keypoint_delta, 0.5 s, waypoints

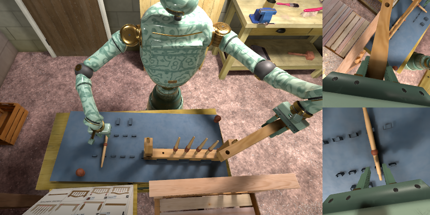R -289 973 372, 2 100 0, -100 2 -1, 34. L 470 651 283, -38 91 -18, -43 0 90, 37. Base. Camera 1064, 4 86 50, 100 -4 0

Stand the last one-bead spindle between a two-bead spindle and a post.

R500552496496500511496498512 L500499500517500467484500535 B500500500
